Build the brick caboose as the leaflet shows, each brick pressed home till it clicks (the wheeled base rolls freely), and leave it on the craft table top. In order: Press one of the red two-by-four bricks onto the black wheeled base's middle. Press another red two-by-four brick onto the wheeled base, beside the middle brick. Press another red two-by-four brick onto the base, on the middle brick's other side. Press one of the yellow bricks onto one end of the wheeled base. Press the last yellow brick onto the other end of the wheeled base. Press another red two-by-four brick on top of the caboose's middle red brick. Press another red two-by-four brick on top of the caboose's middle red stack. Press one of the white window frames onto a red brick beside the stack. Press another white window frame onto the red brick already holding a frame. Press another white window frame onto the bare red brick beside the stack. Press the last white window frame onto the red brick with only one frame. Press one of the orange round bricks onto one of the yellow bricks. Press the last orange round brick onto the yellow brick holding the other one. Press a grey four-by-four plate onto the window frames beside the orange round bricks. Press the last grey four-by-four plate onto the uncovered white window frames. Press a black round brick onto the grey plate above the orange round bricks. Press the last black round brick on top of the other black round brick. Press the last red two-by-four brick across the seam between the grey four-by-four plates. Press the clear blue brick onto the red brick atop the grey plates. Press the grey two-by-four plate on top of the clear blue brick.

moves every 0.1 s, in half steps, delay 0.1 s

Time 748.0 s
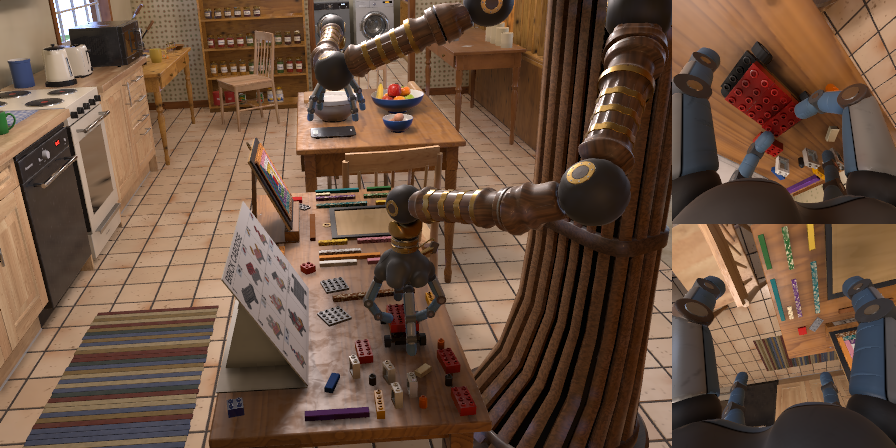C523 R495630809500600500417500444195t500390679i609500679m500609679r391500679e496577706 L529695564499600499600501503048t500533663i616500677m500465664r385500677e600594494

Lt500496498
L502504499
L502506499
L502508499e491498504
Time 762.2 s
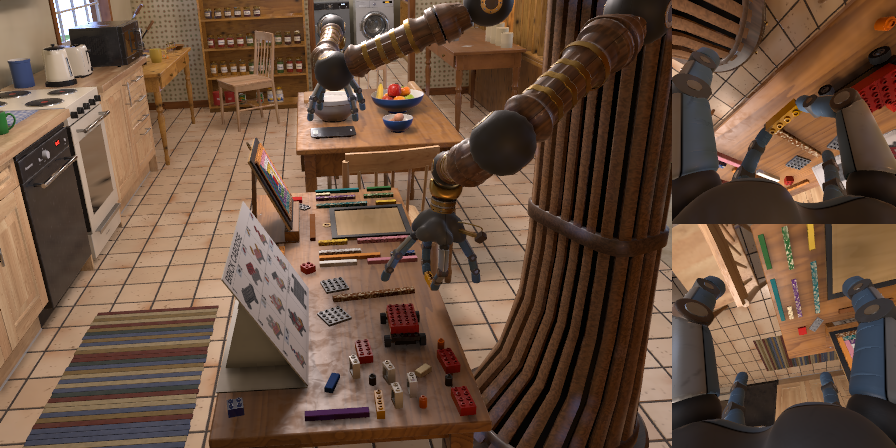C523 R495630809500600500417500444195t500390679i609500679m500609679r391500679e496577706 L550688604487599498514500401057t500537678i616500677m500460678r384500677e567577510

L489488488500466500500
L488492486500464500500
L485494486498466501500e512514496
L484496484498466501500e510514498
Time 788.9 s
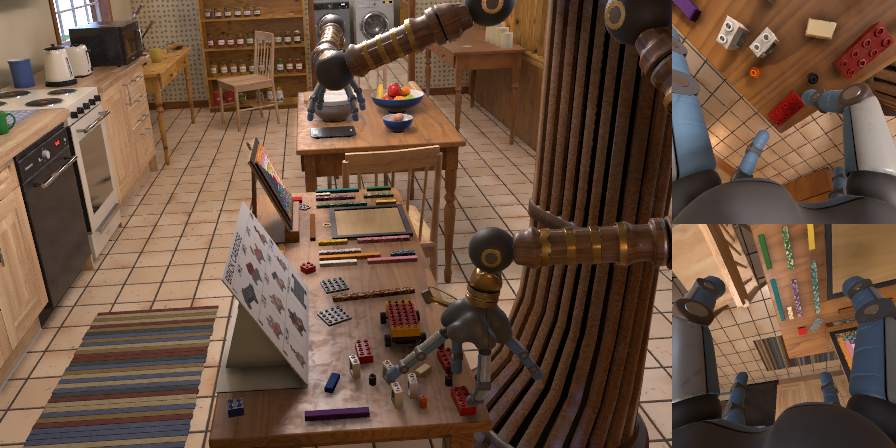C523 R495630809500600500417500444195t500390679i609500679m500609679r391500679e496577706 L553696507486599498488500599077t500548679i646500658m500452679r354500657e664606492

L502528499
L503522500
L502514499
L502508499
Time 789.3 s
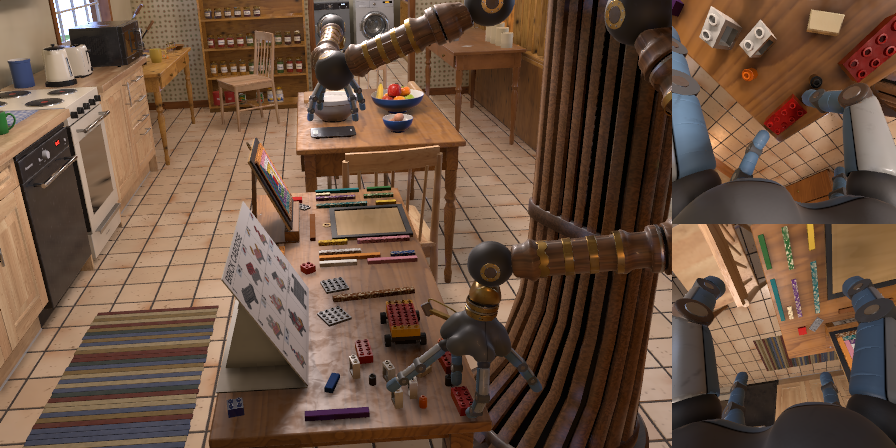C523 R495630809500600500417500444195t500390679i609500679m500609679r391500679e496577706 L553703507486599499488500599077t500548679i646500658m500452679r354500657e663607494

hold
hold
Lt500498500m500503500
Lt500492500m500508500
Lt500495500m500504500
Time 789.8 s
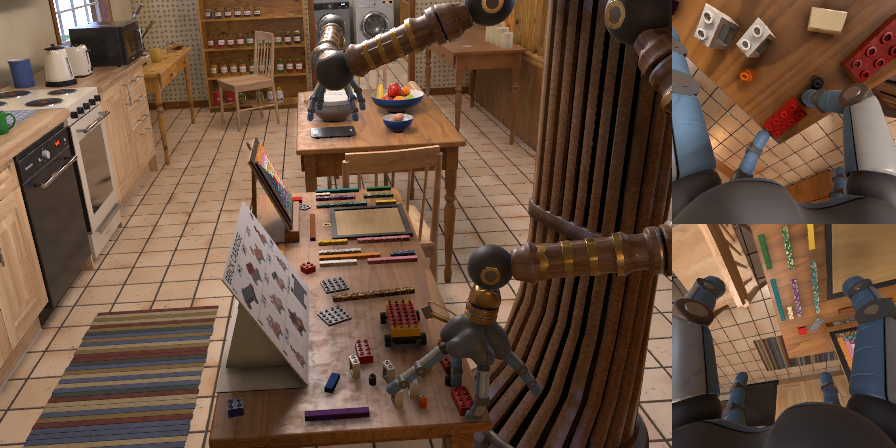C523 R495630809500600500417500444195t500390679i609500679m500609679r391500679e496577706 L553703507486599498488500599076t500548679i646500658m500452679r354500657e663608494

Lt500494498i499500501m500509497r502500502
Lt500499500i500500499m500502500r499500500
Lt500497501m500504501
Lt500498500i500500499m500503499r500500501
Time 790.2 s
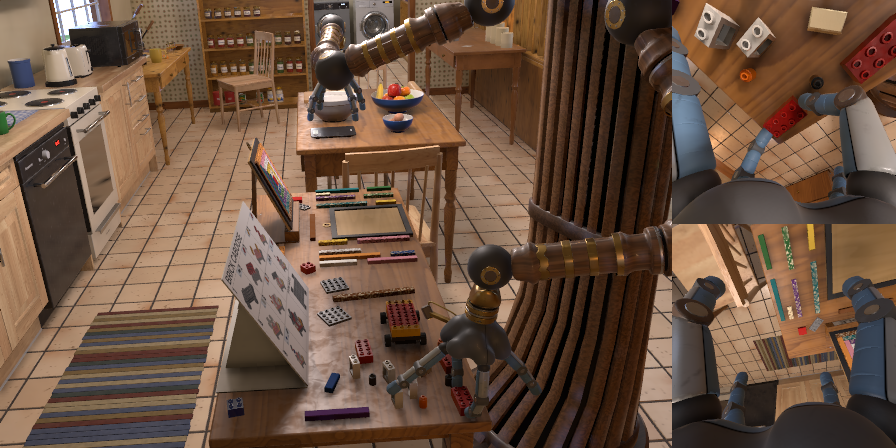C523 R495630809500600500417500444195t500390679i609500679m500609679r391500679e496577706 L553703507486599498488500599062t500541678i644500659m500459678r354500658e663608494

Lt500489496i499500500m500517493r505500505
Lt500482491i497500502m500528486r508500507
L502496499t500481491i495500504r510500508
L503490500t500479490i495500504m500529486r508500506
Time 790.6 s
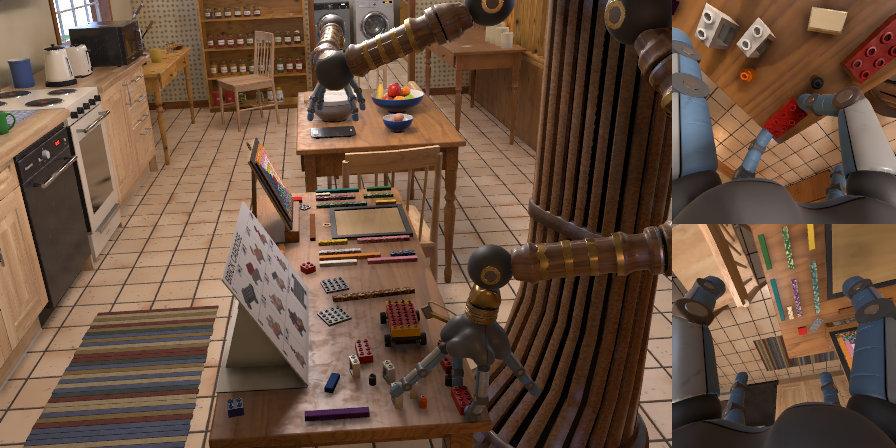C523 R495630809500600500417500444195t500390679i609500679m500609679r391500679e496577706 L553703507486599498488500599058t500539678i637500665m500462677r358500661e663608494

L503482500i497500502m500530486r508500506
L502476499i497500502r508500505
L502470499r508500505
L502464499t500479491i497500502r508500505e498486487
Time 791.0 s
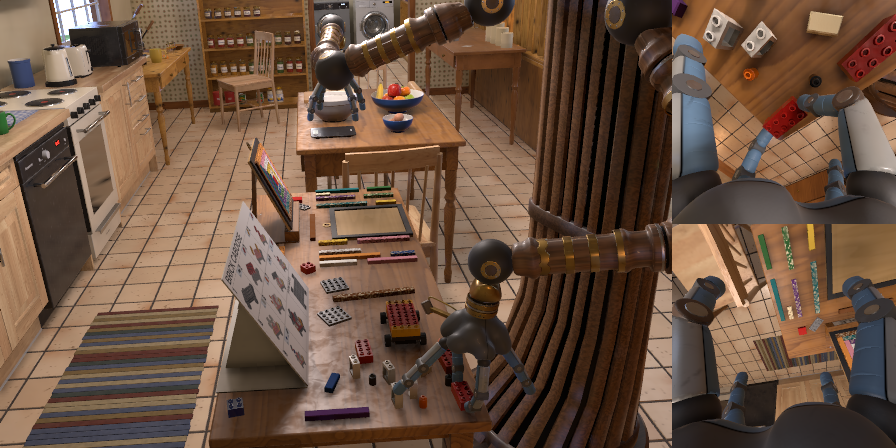C523 R495630809500600500417500444195t500390679i609500679m500609679r391500679e496577706 L553700507486599498488500599057t500539677i631500670m500462677r368500668e663607493

L502462499i497500502r508500505e498484487
L503466500e498488490
L503476500
L502484499
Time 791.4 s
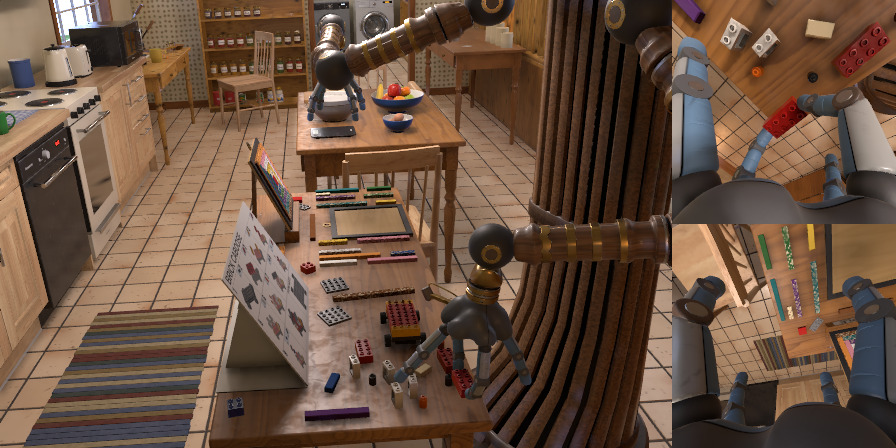C523 R495630809500600500417500444195t500390679i609500679m500609679r391500679e496577706 L553691507486599498488500599057t500538678i628500672m500462677r378500675e664603490

L502492499
hold
L503498500
hold
hold
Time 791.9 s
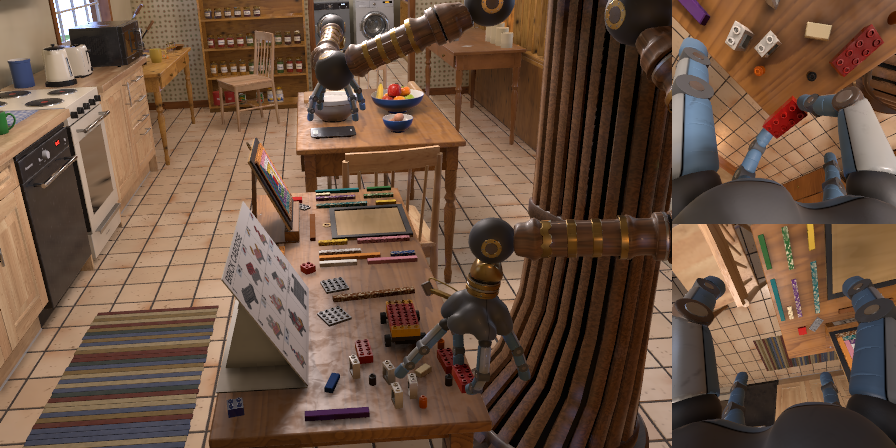C523 R495630809500600500417500444195t500390679i609500679m500609679r391500679e496577706 L553690507486599498488500599057t500538678i628500672m500462677r379500675e664603490

L501492502500504500500
L500482503500512500500
L499472508500518500500
L496468515500524500500
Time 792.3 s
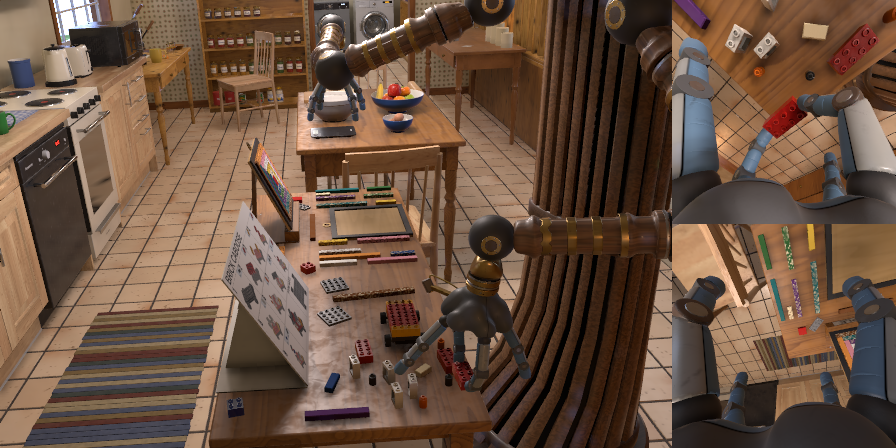C523 R495630809500600500417500444195t500390679i609500679m500609679r391500679e496577706 L553687507486599499494500600057t500538678i628500672m500462677r379500675e664601488

L492470527500530500500
L487474541503534500500e467474477
L483480546502536499500
L483486549500536500500
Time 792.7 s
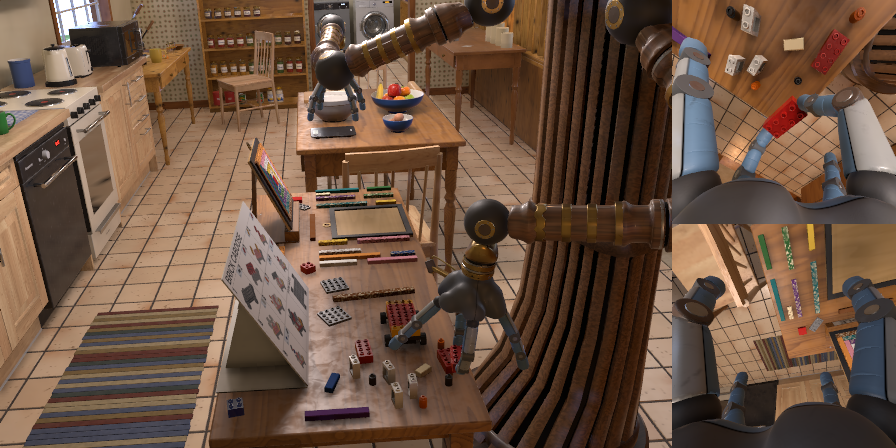C523 R495630809500600500417500444195t500390679i609500679m500609679r391500679e496577706 L551682513486599502514500599057t500538678i628500672m500462677r379500675e660597485

L484492550501536502500
L482494551503536500500
L482496551502534499500e449488490
L484498550500534500500e447488491
